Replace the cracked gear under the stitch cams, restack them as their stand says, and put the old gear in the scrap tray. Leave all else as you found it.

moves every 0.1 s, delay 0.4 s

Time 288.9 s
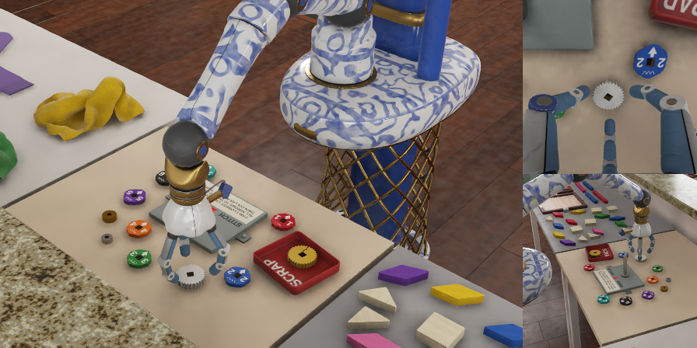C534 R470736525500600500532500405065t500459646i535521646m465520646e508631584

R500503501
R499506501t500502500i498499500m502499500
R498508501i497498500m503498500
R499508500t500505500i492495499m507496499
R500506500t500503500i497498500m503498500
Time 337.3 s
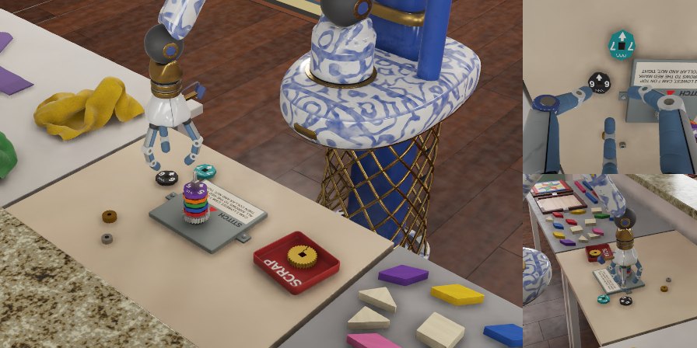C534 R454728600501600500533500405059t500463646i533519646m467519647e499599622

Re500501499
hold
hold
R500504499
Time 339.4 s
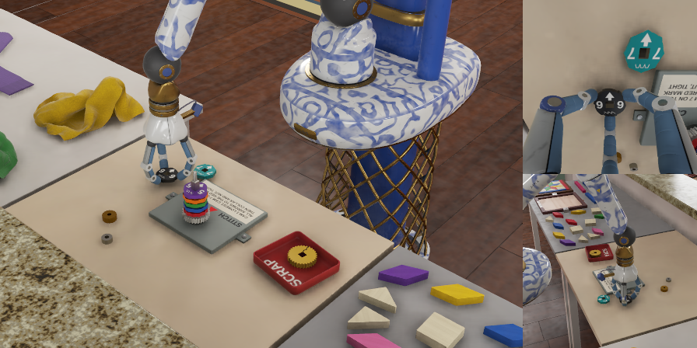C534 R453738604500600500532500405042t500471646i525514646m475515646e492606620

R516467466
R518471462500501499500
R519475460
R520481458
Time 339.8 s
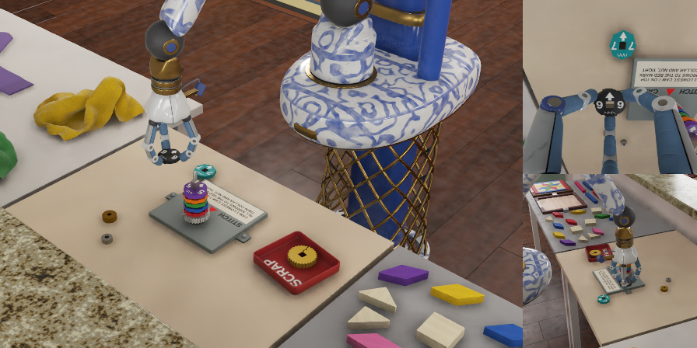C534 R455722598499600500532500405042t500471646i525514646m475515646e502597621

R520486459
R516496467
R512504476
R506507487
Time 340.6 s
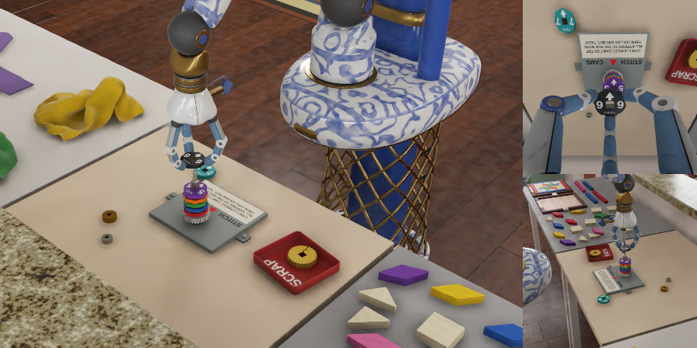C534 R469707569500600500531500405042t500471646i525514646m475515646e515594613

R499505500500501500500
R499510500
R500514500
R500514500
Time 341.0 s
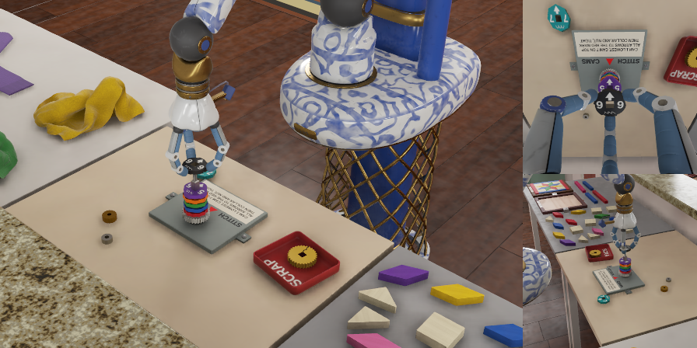C534 R470709567500600500531500405042t500471646i525514646m475515646e515595612

R500512500
R500510500t500511496i485492494m515491493
R500510500t500504499i495497498m505497498
R500511500t500499500i501500500m499500500
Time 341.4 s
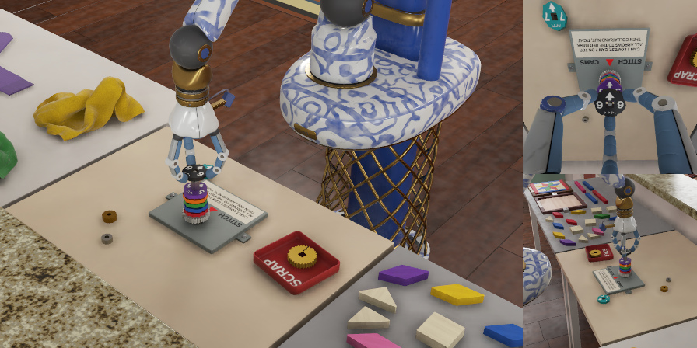C534 R470713567500600500530500405042t500471646i525514646m475515646e513596611

R500509500t500499500i501501500m499501500
R500506500t500498500i501501500m499501500
Rt500498500i502501500m498501500
Rt500495500i504502500m496502500
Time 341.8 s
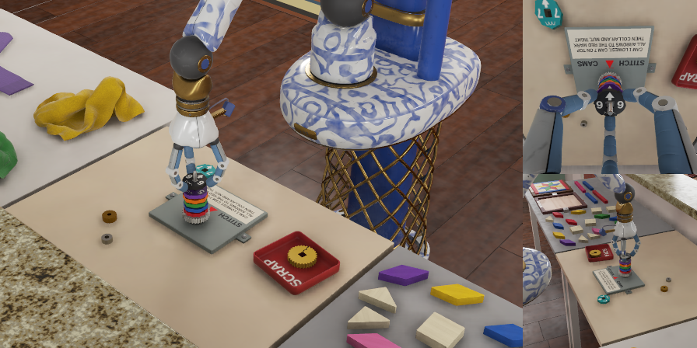C534 R470718567500600500530500405043t500471646i526515646m474515646e511599609

Ri504502500m496502500
Rt500496500
R500499500i502502500m498501500
R500492500t500498500i502501500m498501500
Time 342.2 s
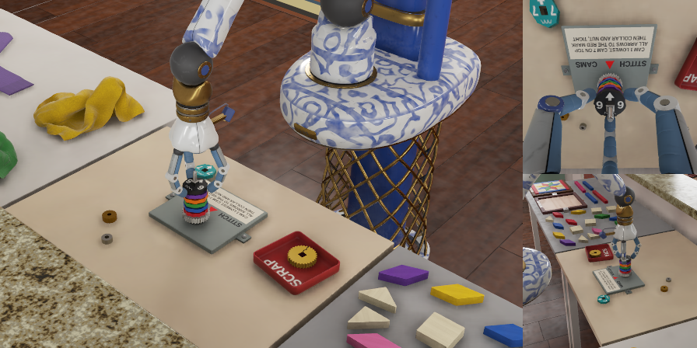C534 R470720566500600500530500405048t500468646i528516646m472516646e510600608

R500484500
R501476501
R501472502
R501475510
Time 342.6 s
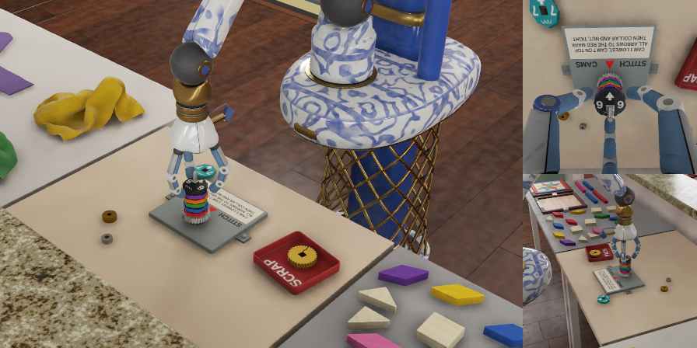C534 R470720566500600500530500405057t500464646i531518646m469518646e511600608

R501483520
R501497533
R501509543
R502518546
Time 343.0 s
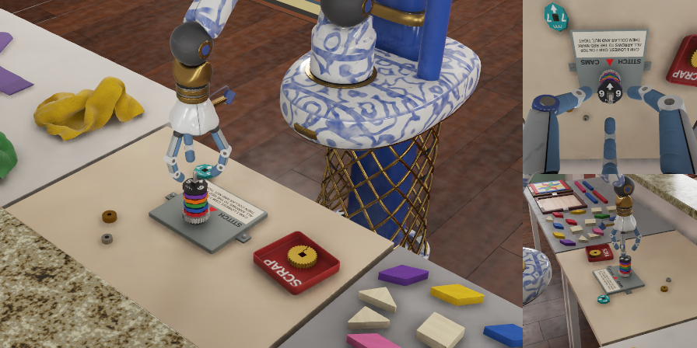C534 R470709567500600500530500405059t500462646i532519646m467519646e514596612

R502523545501499500500
R502527543
R502530542
R502532539
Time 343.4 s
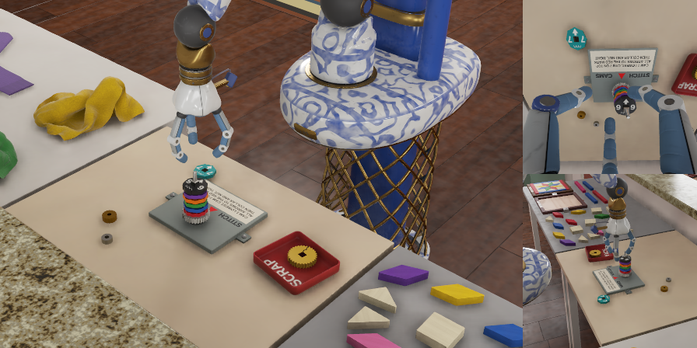C534 R471710582500600500530500405059t500462646i532519646m467519646e516590620

R502534535500499500500
R501532526
R500528516
R500518507501500500500
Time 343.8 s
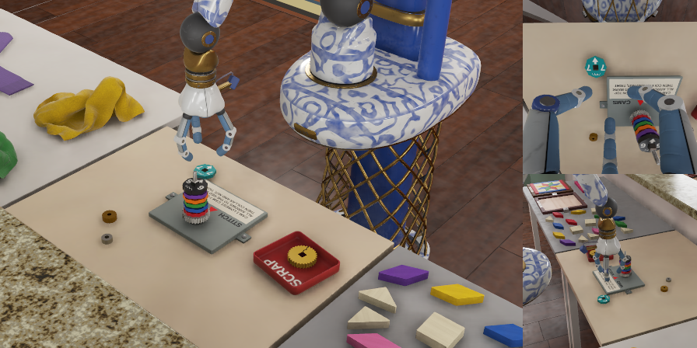C534 R472722600500600500531500405059t500462646i532519646m467519646e511590624

R500509502
hold
hold
R500500500
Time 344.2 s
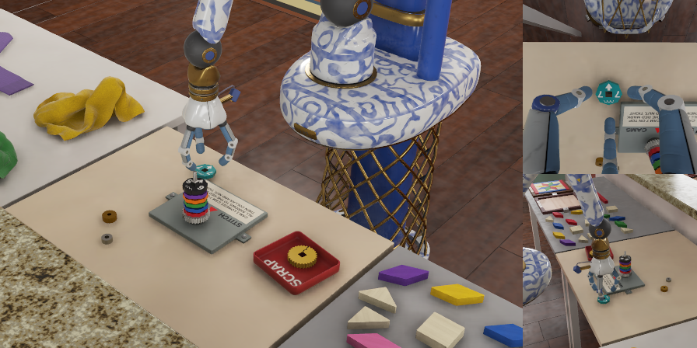C534 R473735610500600500532500405059t500462646i532519646m467519646e501596625

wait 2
R500504499
R499508499t500502500i498499500m502499500
R499510499t500504499i495498499m505497499
R500509500t500502500i499499500m501499500
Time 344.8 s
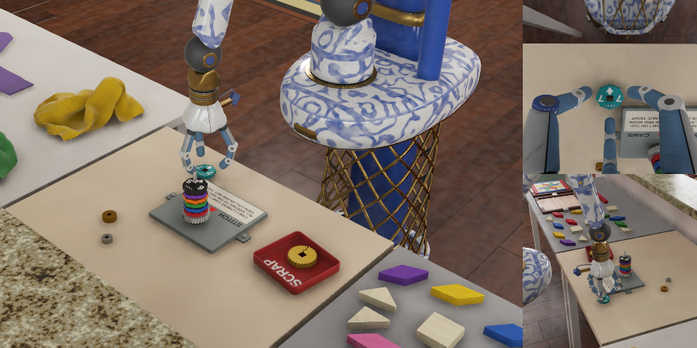C534 R473736610500600500532500405059t500462646i532519646m467519646e500598624

R500507500t500504500i497498500m504498500
R500504500t500503501i497498501m503498501
Rt500504501
R500500500t500504500i496498500m504498500
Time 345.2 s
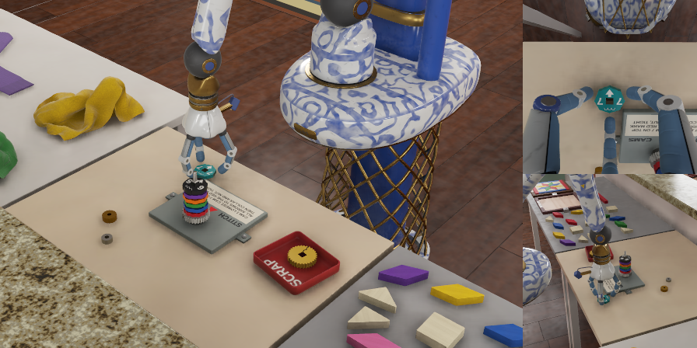C534 R472739610500600500532500405054t500465646i530517646m470518646e498600622

Rt500501500i499500500m501499500
Rt500507498i491495497m509494497
R500499500t500513495i484491493m517490493
R500495500t500517494i479488491m522487490
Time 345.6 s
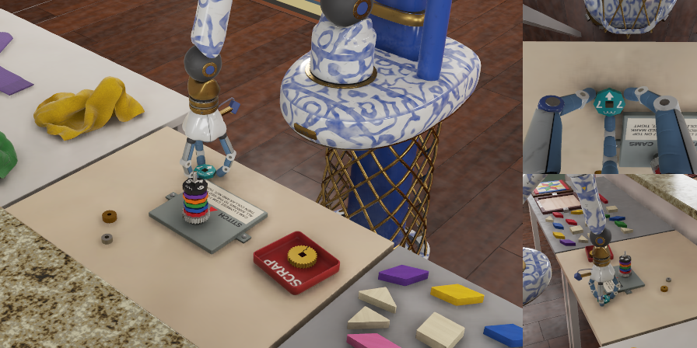C534 R472741610500600500532500405047t500468647i527516647m473516647e496601622

R500488500i481489491m521488490
R500476495t500516494e519484503
R500466488e528480503
R500462477i481490492e530481501
R499463469e527485499
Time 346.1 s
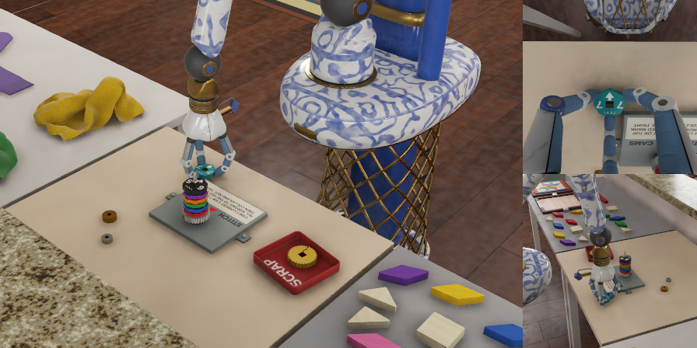C534 R472741610500600500532500405042t500471646i525514646m474515646e497600622

R498466463e522490496
R498468460e517494494
R498472458e512498492
R498475456e509501489
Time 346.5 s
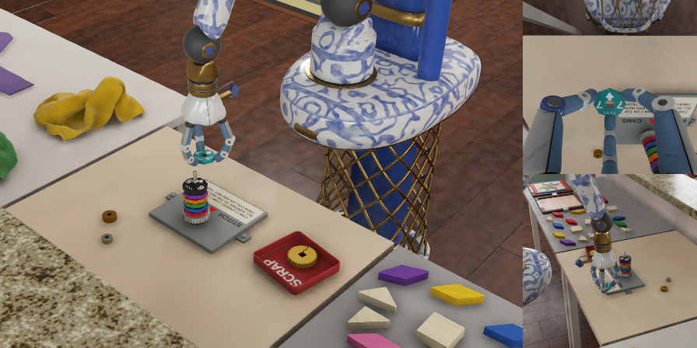C534 R472727605500600500532500405042t500471646i525514646m475515646e507593623

R499479454499499500500
R499483455
R498493463
R498502473
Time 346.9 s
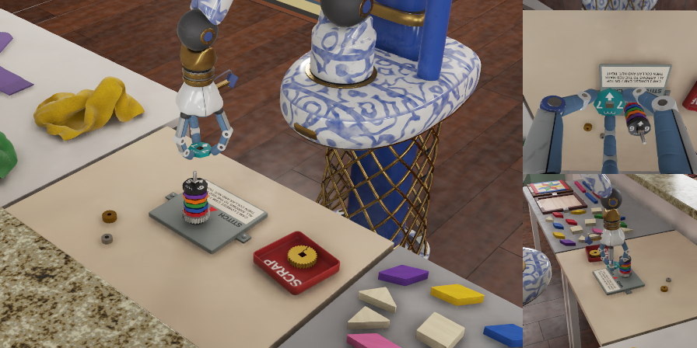C534 R471714588500600501532501405042t500471646i525514646m475515646e515590621

R500505486
R500504496
hold
hold
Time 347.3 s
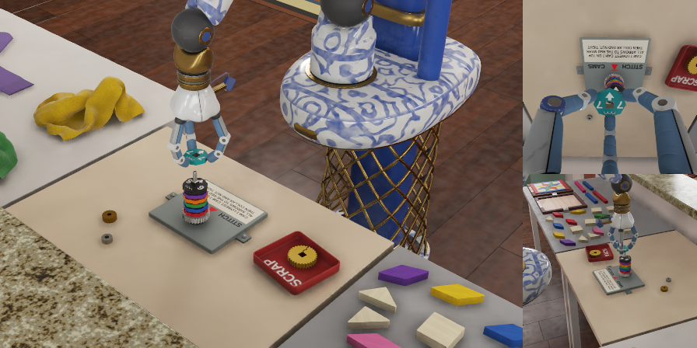C534 R470707570500600501532501405042t500471646i525514646m475515646e516593614

hold
R500505500500501500500
R500511500
R500514500
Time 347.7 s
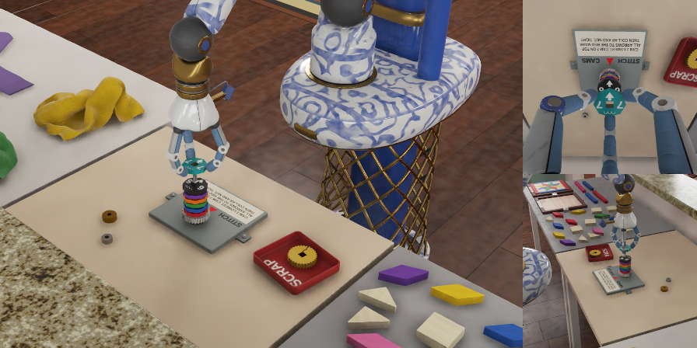C534 R470709566500600500533500405042t500471646i525514646m475515646e515595612

R500513500
R500511501
R500509501t500512496i486492495m515490494
R500507500t500504499i495497499m505497499
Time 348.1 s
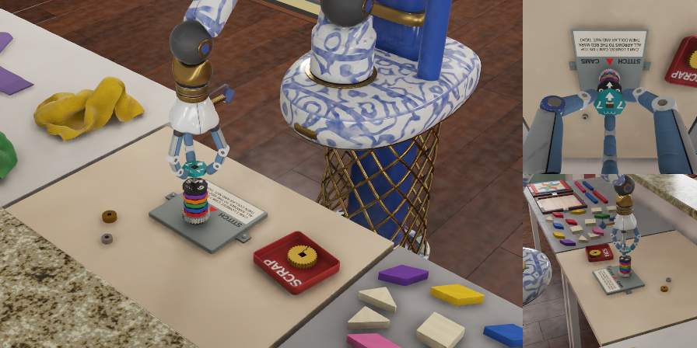C534 R470711566500600500532500405042t500471646i525514646m475515646e514596611

R500506500t500499500i501500500m499500500
Rt500499500i501501500m499501500
Rt500498500i501501500m499501500
Rt500498500i502501500m498501500
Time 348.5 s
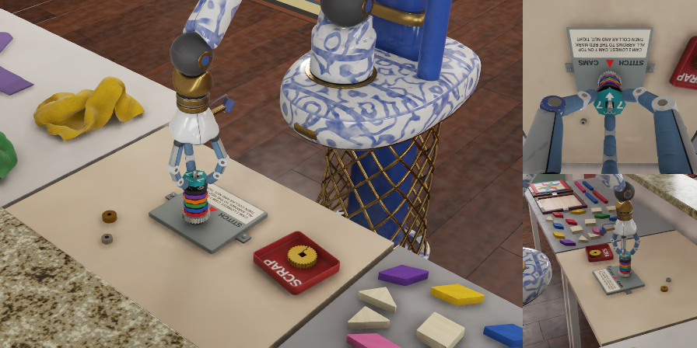C534 R470716567500600500532500405042t500471646i525514646m475515646e512598609

Rt500495500i504502500m496502500
Ri505503500m495502500
Rm497502500
hold
R500495500t500499500
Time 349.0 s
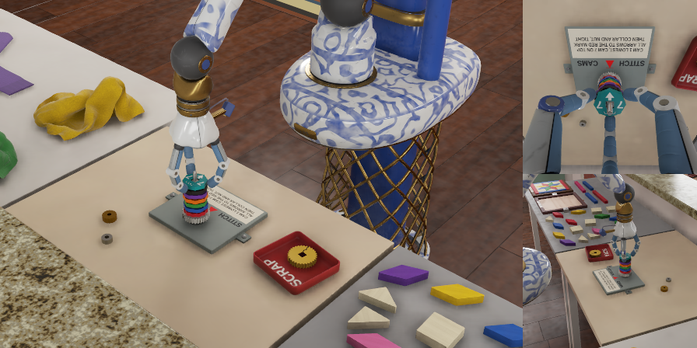C534 R470717566500600500532500405047t500468646i527515646m473516647e512599609

R500481500
R497470499t500504500i497498500m504498500
R488472496t500510500i492496500m508495500
R477483492t500501500i498499500m503498499
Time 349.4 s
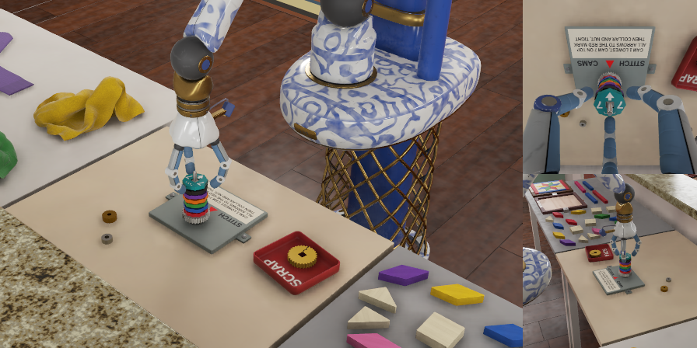C534 R470717566500600500532500405056t500464646i532518646m469518647e512599609

R464498488t500505499i493496499m507496498
R456509486t500503500i498499500m503498500
R454518485i496498500
R456524486t500504501i497498501m502499501
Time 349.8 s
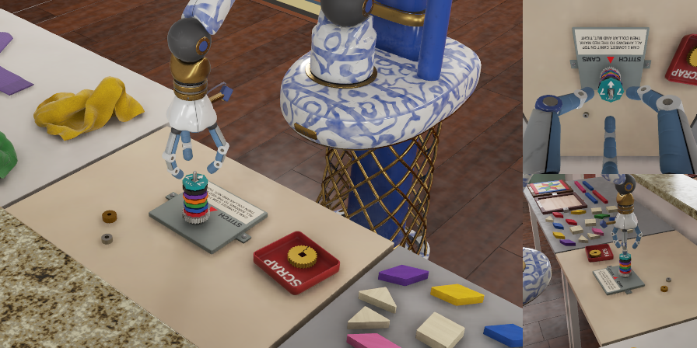C534 R468708566500600500532500405050t500467647i530517646m471517647e514596612

R458528487t500502499i496498499m503498499
R460532487t500501500i500500501m500499500
R464536488i499500500m500499500
R471538490m500500501
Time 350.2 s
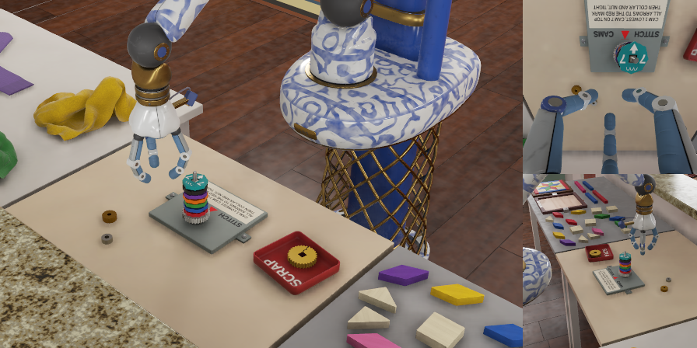C534 R451710560501600501532500405040t500472646i525514646m476514646e503606606

R480537493
R489530496
R496518498
R499509499
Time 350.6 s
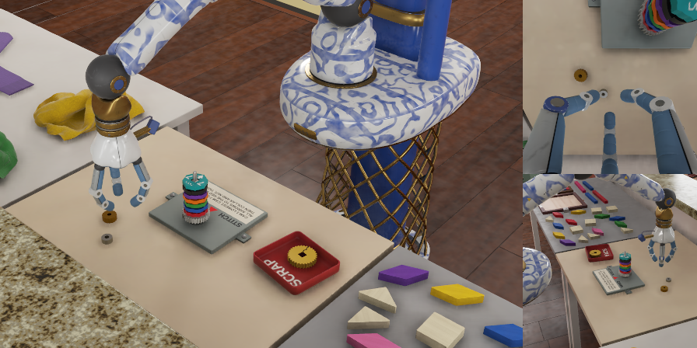C534 R434723555501600501532501405036t500474646i523513647m478512646e491625601

hold
hold
hold
R500504500500499500500
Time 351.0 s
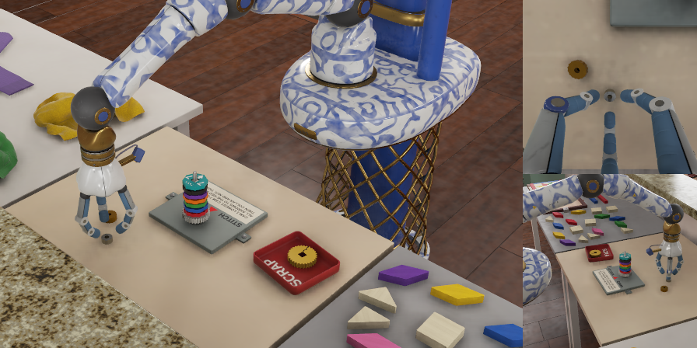C534 R428736553500600501532500405036t500474647i522513647m478513647e486638599

R500509500t500503500i498498500m502499500
R500511500t500503499i497498499m504498498
R500509500t500505498i494496497m507496497
R500507500t500504500i497498500m504498500
